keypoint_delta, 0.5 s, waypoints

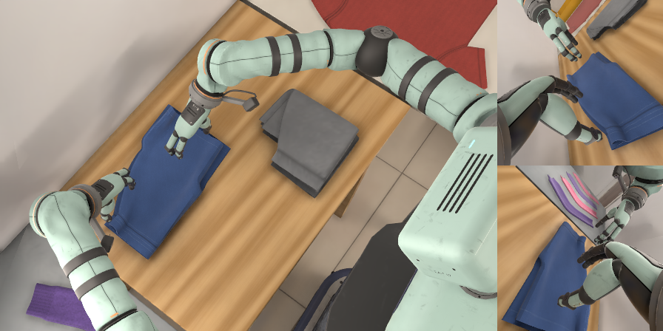R -105 1069 492, -3 100 1, -72 -2 -69, 62, tips 13 2 105, 18 77 105, 3 77 105. L -242 1072 367, -1 100 2, -45 1 -89, 62, tips 12 -2 104, 18 -77 105, 3 -77 105. Base. Camera 1177, 1 92 38, 100 -1 0

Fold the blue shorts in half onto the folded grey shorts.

R516501478497498513513501488t500498500i500500500m500501500 L507498494488499498516502490t500500500i500500500m500500500
